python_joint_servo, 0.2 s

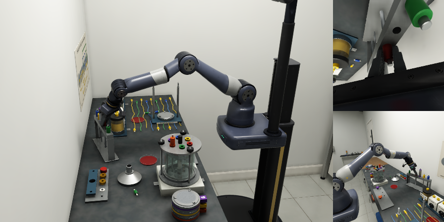R joints -8 66 36 -23 59 53, 784 33 1020, 39 -28 -88, 58 81 0, 19. Torso joints 582. Base. Camera 673 1534 1713, -12 -91 -39, -99 13 0
arm.servo_j([-0.148, 1.144, 0.634, -0.404, 1.022, 0.923])
arm.gripper.move(0.019)
torso.move(0.582)
base.move(0.000, 0.000, 0.000)

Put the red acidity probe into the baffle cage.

arm.servo_j([-0.148, 1.127, 0.623, -0.398, 1.048, 0.912])
arm.gripper.move(0.011)
